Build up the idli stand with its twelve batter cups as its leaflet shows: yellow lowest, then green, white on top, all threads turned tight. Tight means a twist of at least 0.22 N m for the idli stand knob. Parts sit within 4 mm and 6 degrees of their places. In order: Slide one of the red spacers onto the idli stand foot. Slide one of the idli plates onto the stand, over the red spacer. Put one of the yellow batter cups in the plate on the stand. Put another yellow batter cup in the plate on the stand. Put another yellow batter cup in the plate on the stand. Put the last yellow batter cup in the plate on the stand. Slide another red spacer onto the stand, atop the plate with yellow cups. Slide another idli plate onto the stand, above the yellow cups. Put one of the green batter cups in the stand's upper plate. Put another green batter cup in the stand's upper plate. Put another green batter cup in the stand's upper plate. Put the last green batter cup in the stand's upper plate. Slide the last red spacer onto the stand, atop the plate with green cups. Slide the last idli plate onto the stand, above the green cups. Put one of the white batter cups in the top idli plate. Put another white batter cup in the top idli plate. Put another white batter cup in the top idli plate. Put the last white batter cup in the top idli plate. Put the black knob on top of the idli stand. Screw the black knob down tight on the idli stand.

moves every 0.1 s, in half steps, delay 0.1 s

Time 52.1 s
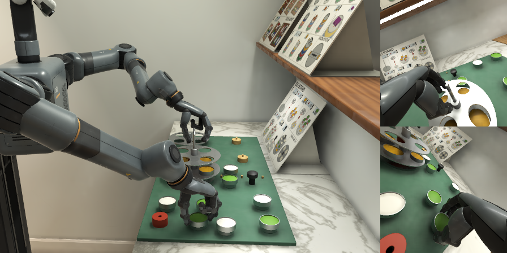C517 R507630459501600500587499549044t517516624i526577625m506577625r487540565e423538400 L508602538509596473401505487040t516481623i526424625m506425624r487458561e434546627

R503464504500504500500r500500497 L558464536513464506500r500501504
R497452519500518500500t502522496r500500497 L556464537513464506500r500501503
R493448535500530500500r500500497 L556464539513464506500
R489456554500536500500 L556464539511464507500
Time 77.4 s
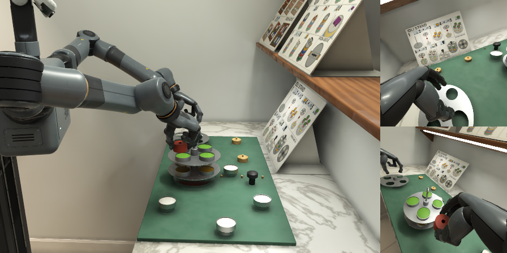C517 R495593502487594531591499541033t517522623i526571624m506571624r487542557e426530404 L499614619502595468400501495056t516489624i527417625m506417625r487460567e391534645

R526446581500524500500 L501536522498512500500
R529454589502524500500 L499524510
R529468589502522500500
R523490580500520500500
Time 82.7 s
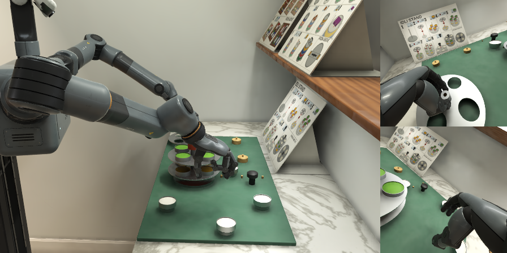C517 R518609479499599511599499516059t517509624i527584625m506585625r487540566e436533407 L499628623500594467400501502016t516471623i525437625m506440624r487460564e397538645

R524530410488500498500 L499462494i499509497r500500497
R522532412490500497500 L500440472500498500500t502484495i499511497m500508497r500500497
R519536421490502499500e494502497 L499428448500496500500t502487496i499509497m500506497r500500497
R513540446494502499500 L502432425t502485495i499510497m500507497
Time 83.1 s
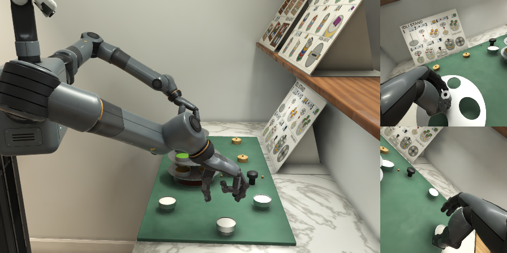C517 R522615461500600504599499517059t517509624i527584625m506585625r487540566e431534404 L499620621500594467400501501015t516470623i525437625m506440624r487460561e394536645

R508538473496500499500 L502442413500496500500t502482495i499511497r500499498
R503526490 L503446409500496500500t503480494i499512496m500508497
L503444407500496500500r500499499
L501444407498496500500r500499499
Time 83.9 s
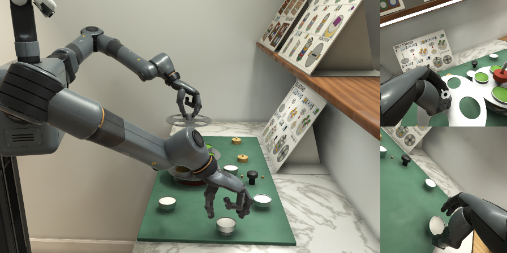C517 R524623453501600500599500516059t517509624i527584625m506585625r487540566e432536405 L500594582502594467400501496014t517470623i525438625m506441624r487458557e397530643

L503448405498496500500
L504456402498496500500
L506462400500496500500e564476465
R500500500 L510474398e571476456
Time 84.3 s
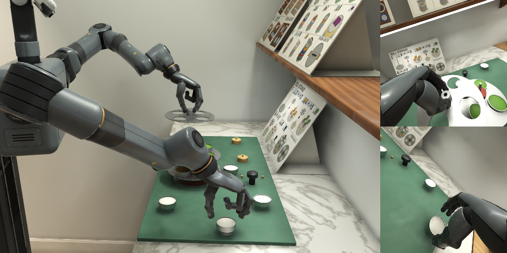C517 R524623453501600500599500516059t517509624i527584625m506585625r487540566e432536405 L501584561503594466400500492014t517470623i525438625m506441624r486458557e408527638

L512486397500496498500e576484449
L511500408e570494450
L512510426500498500500e558500455
L506514457e536504471
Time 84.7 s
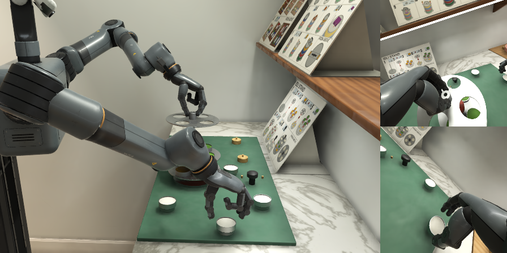C517 R524623453500600500599500516059t517509624i527584625m506585625r487540566e432535405 L503581537504594466401500490014t517470623i525438625m506441624r486458557e424523628

L502514486
L498508500
hold
hold
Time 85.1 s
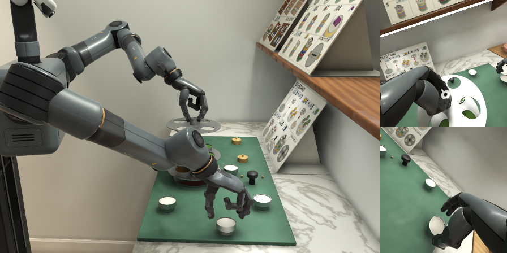C517 R524623453500600500599500516059t517509624i527584625m506585625r487540566e432536405 L504584533504594466401500489014t517470623i525438625m506441624r486458557e429524624

hold
L502504502501508496500
L503510504503516492500
L501516504503512494500
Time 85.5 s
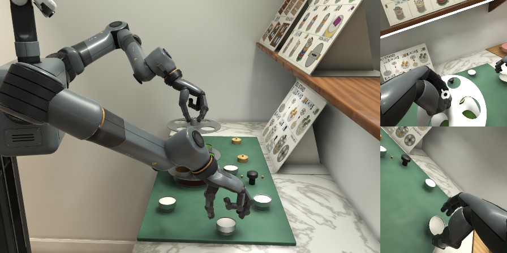C517 R524623453500600500599500516059t517509624i527584625m506585625r487540566e432536405 L504584533505594467400502493014t517470623i525438625m506441624r486458557e429525625

L498516502
L498516498
L500518498
L500510500
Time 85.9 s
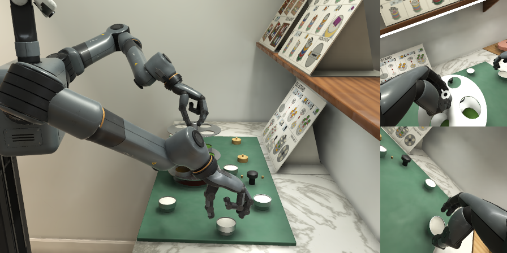C517 R524623453501600500599500516059t517509624i527584625m506585625r487540566e432536405 L504588533505594467400504497014t517470623i525437625m506441624r486458557e429527626

hold
hold
hold
L500514500502500500500
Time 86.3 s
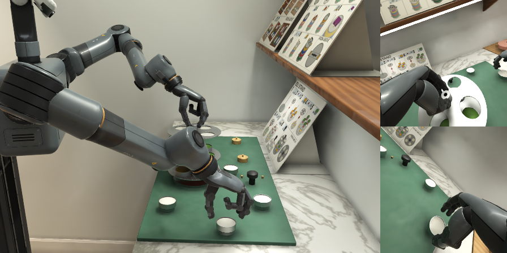C517 R524623454500600500599500516059t517509624i527584625m506585625r487540566e432536405 L504589533505594467400505497014t517470623i525437625m506441624r486458557e429528626

L500528500504500499500
L500534500504498499500
L500530500504498499500
L498522500t502481493i499513495m500507497r500499500e507504495
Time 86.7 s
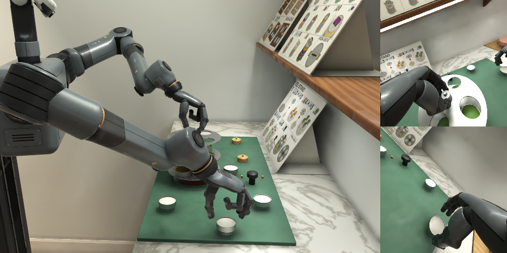C517 R524623453500600500599500516059t517509624i527584625m506585625r487540566e432536405 L504595533506595470400505496014t517470623i525438625m506441624r486458557e431530625

L500512500502500500500
L500504500
hold
hold
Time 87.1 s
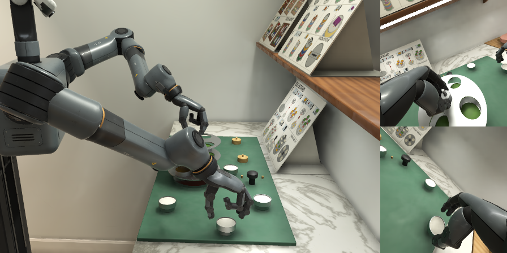C517 R524623453500600500599500516059t517509624i527584625m506585625r487540566e432535405 L504598533506596471400505496014t516470623i525438625m506441624r486457557e432531624

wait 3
L498500502
hold
hold
R500510500t500503500i500497500m500497500 L500500502500498500500t502486496i499510497m500505498
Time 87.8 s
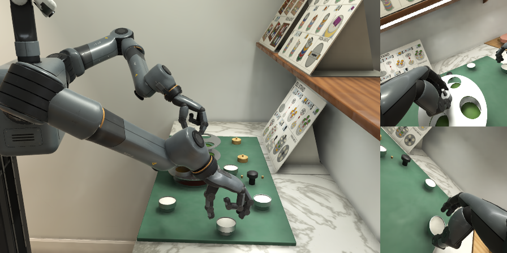C517 R524623453500600500599500516059t517509624i527584625m506585625r487540566e432535405 L504598533506596471400505496014t516470623i525438625m506441624r486457557e432531624

R500522500t500505500i500495500m500495500 Lt500495499i500503499m500502499
R500526502502500500500t500505500m500495500 L500500502500498500500t500501500i500499500m500499500
R498526502t500505500i500495500m500495500 Lt500501500i500499500m500498500
R500520500t500504500i500495500m500494500 Lt500501500i500498500m500498500
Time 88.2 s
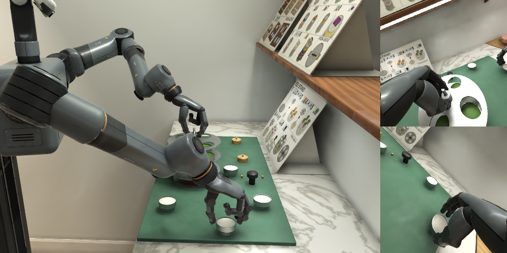C517 R524628453500600501599499516050t517513624i527580625m506580625r487540566e433537405 L504598533506596471400505495017t516471623i525436625m506441624r486457557e432531624

R500512500t500504500i500495500m500498500 L500496502500502500500t500502500i500498500m500497500
R500506500t500503500i500499500m500498499 L507478507502510500500t500505500i501494500m500493500r500501501
Rt501512498i500496499m500496498r500501498 L518460514504520499500t500511500i501490500m500486501r500501505
Rt502519497i499492499m500492498r500500497 L536470513506530501500t500515501i501486500m500483501r500501505
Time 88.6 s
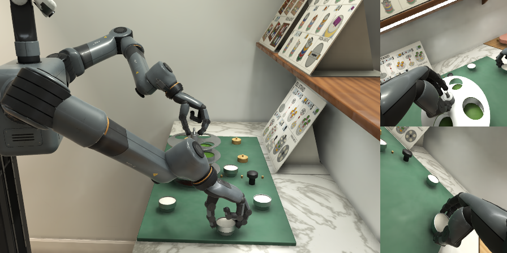C517 R524630453501600501599499516046t517514624i526577625m506577625r487540566e434538405 L505595535505596472400505500026t516475623i525431625m506435624r486457557e432530625

R500498500t502521496i499490498m500491498r500500497 L550488509508536501500t501515500i501486500m500484500r500501505
R502484500t501521496i499488498m500489497r500500497 L555502506508536501500t501509500m500490500r500501505e519488475
R499464504500504500500m500488497r500500497 L558504508508536499500r500501504e522490471
R489442524500514500500r500500497 L556506508510538497500t500501500m500498500r500501503
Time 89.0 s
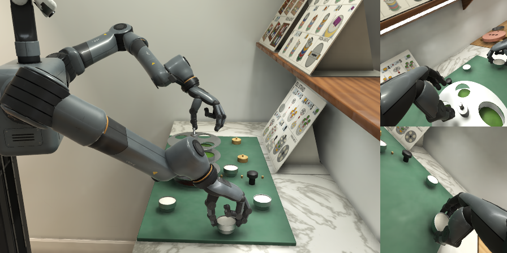C517 R524628453500600501599499516043t516517623i526576625m506576624r487540562e434537405 L516593537498597477404504526058t517491624i527416625m506417625r487459565e433527622

R480430547498524500500t502521496r500500497 L553506507510538497500
R471434567498528500500 L551512507510538497500
R467442579500530500500m500489498r500501498 L551518507508538497500
R466448586500530500500e534480526 L547528505507538495500
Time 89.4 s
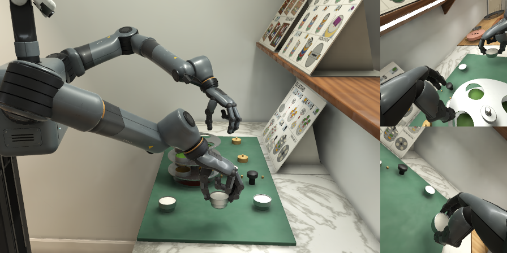C517 R519614464501600501600499498043t516516623i526576625m506576624r487540559e432535405 L528595539494599485415503553059t517491624i527416625m506415625r487460566e440530615

R464448586498530502500e545474536 L539536505509538495500
R464446586498530502500r500501499e550474541 L527544504509538495500
R462446586500530500500e554474551 L516548502507538493500
R462448586500530500500e557472563 L508552501505536493500
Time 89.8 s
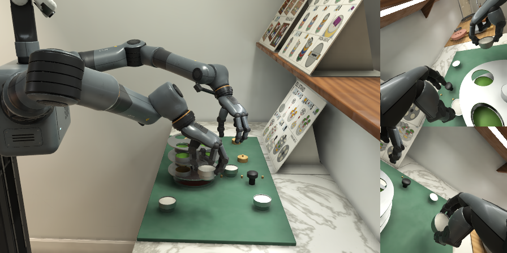C517 R512603483500600501597500475043t516516623i526576625m506576625r487542557e441530412 L535604540494600493433502575059t517491624i527416625m506415625r487460566e447541608

R464448588498530500500e558468571 L502554500505536493500
R464452588498530502500e556464581 L500554500505538491500
R462456590500530502500e551464590 L498554500505536491500
R460464592500530500500e546470599 L498552500505526493500
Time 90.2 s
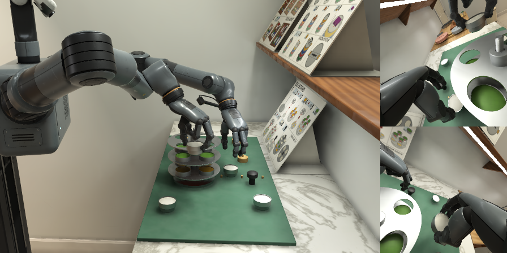C517 R504592502500600501589500454043t516516623i526576625m506576625r487542557e453523426 L536616540499600497457502590059t517491624i527416625m506415625r487460566e450551604

R460476590500530500500e543480603 L498544500503516495500
R466502577500524500500e535490592 L500526500502508498500
R476524558500518500500
R486528530500510502500
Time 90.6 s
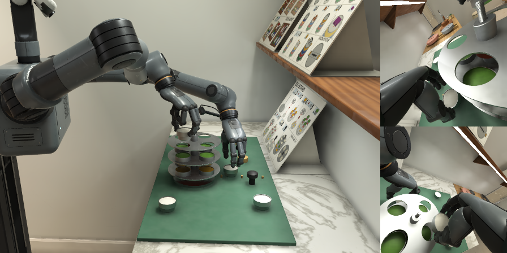C517 R497590521501600501578500437043t516516623i526576625m506576625r487542557e462518447 L536624540501600499467501594059t517491624i527416625m506415625r487460566e451557600

R495518509 L500498498500500500500
R498508498500500500500
R500502498
Rt503522496m500489497r500501499
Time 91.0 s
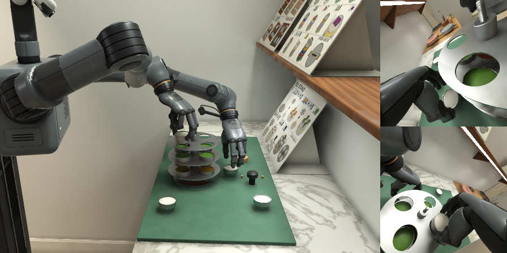C517 R495593523500600501576501434043t516516623i526576625m506576625r487542557e464520453 L536624540501600499467501594059t517491624i527416625m506415625r487460566e451557600

hold
hold
R503502495502500500500
R505508491504500499500
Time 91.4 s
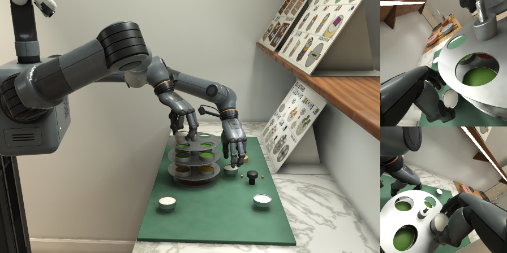C517 R496593523500600501576501435043t517516623i526576625m506576625r486543556e464520453 L536624540501600499467501594059t517491624i527416625m506415625r487460566e451557600

R503514494
R500516498
R498518502
R498516502
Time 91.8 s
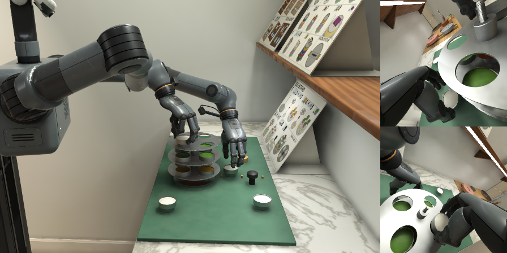C517 R496596522500600503576502435043t517516623i526576625m506576625r486543556e465521451 L536624540501600499467501594059t517491624i527416625m506415625r487460566e451557600

R500512500
R500508498
R500504498
hold
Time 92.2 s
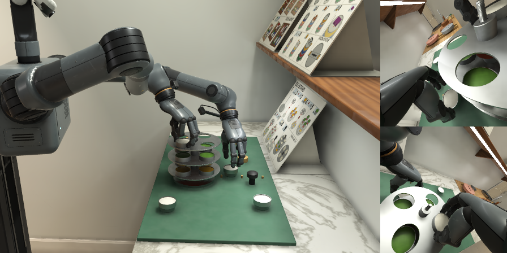C517 R496599522500600502576501435043t517516623i526576625m506576625r486543556e466523452 L536624540501600499467501594059t517491624i527416625m506415625r487460566e451557600

hold
Rt501511499i500495500m500495499 L498512500t500494500i500504500m500505500
R500500500500498500500t500499500i500499500m500499500 L498524498
Ri500501500m500501500 L500528498i500504500m500505500
Rt500499500i500502500m500502500 L500524500t500496500i500505500m500505500
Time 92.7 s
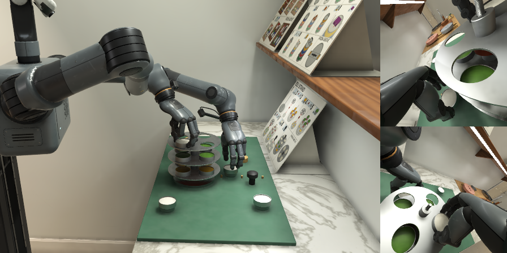C517 R496599522500600502576501435045t517515624i526576625m506576625r486543556e466523452 L536626540501600499467501594052t517487624i527418625m506419625r487460566e451559600

Rt500499500i500503500m500503500 L500520500t500496500i500505500m500505500
R500494500t500498500i500503500m500503500 L500512500i500505500m500501500
R500466500500496500500t500494500i501506500m500506500r500499504 L500506500t500496500i500502500m500502500
R505440495500490500500t500495500r500497506 Lt501488498i500505499m500505498r500500498
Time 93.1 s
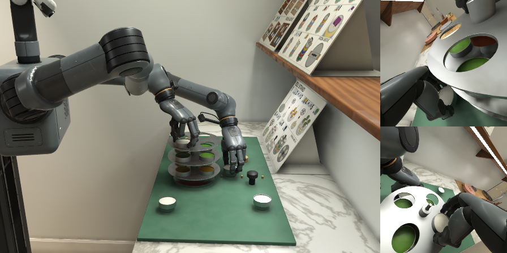C517 R496599522500600502576501435050t517513624i526579625m506579625r486543556e465523451 L536630540501600499467501594046t517485624i526423625m506423625r487460566e451561599

R531452479500480500500t500497500r500497507 Lt501480496i499509498m500509497r500500497
R559482461500472500500r500499505e478498446 L498500500t501479496i499510498m500510497r500500497
R574512449500470500500r500500504 L500486500t501479496i499512498m500511497r500500497
R577524447500470500500 L502466500500498502500t502479496r500500497
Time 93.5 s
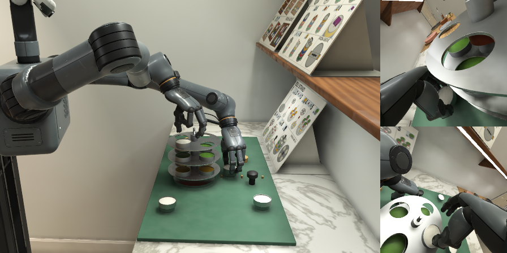C517 R503590518500600502585501447059t516508624i527584625m506584625r487540564e461520443 L536631540501600499467501594043t517483623i526423625m506423624r487460564e451561599

R578532449500470500500r500500502 L502444500500484500500m500511498r500500497e497454519
R576532449500470498500 L500428500500472500500r500500497
R574534449500470498500 L496420503500466500500
R576536449500470498500 L496420501500466500500r500499498
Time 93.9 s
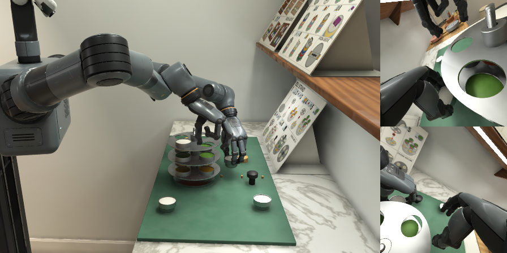C517 R520596506500600501594501467060t516508624i527584625m506584625r487540567e459526433 L536620540501600500457501590043t516483623i526423625m506424625r487460560e450553603

R578540451500470498500 L496422501500466500500
R576544451502470500500e498524484 L492424501500466500500e480432517
R574550455502470500500e503524492 L484426502500466500500r500499498e476430515
R571554458500470498500e508528499 L474428504500466502500e472434516
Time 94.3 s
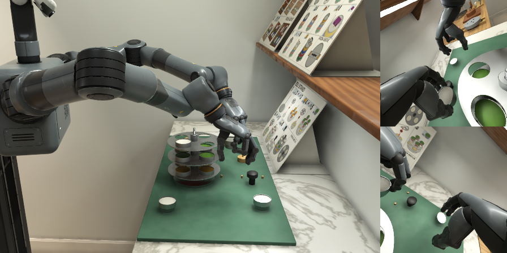C517 R536605495499600501599501489060t516508624i527584625m506584625r487540567e457531428 L535602540501600500435501576043t516483623i526423625m506424625r487459558e446539608

R565560463500470498500e513532504 L460438506500466502500
R560560465502472498500e515534508 L445452508500464500500
R539556478502482498500e513532508 L433474509498464500500
R517546492502492498500e509524507 L429494510498466500500
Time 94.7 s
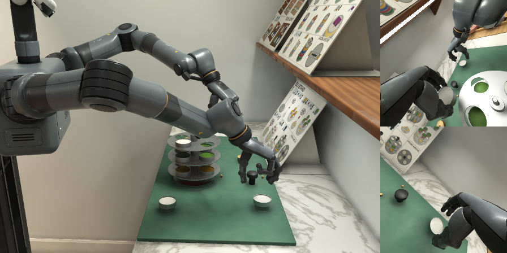C517 R551617486500600500599500512060t516508624i527584625m506584625r487540567e460538429 L527589541501600500418501557043t516483623i526423625m506424625r487458556e439525613

R504526499500496498500 L439516509500472502500
R502508500 L454530506500478502500
L476528501500488502500
L492518499
